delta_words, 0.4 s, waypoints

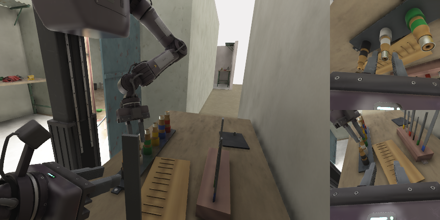R -113 218 273, 47 37 80, 86 0 -50, 38. L -95 273 539, 19 92 -34, 87 0 50, 30. Base. Camera 379, 1 28 96, 100 -2 0

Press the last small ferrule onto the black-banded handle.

R right 0 tipaway 0 L right 20 up 33 away 12 ccw 1 B500500500
